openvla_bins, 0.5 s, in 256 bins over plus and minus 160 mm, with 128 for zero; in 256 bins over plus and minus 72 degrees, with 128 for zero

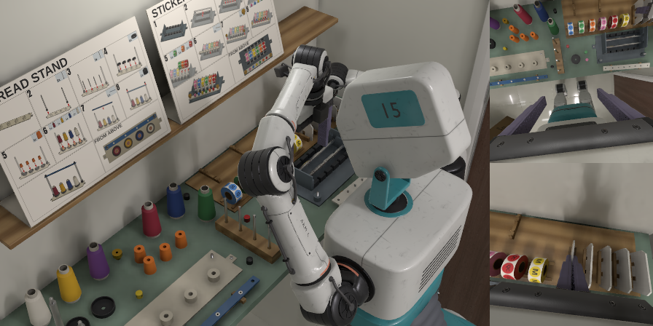R 171 -124 2152, -34 47 81, 64 -51 57, 3. L 141 -17 1589, 2 75 66, 64 -52 57, 128. Base. Camera 1382, -2 -75 -66

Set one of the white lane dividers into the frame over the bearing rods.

129 124 51 128 128 128 1 128 128 128 128 128 128 255 128 128 128
